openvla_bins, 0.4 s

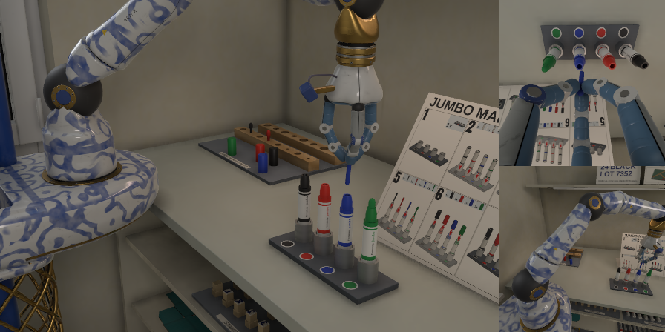R 163 -20 958, 0 93 36, -3 -36 93, 5, tips 0 -11 146, 8 4 146, -9 5 146. Base. Camera 522, -1 -94 -34

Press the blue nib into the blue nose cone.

128 133 126 128 128 128 6 128 128 128 128 128 128 128 128 128 128 128 128
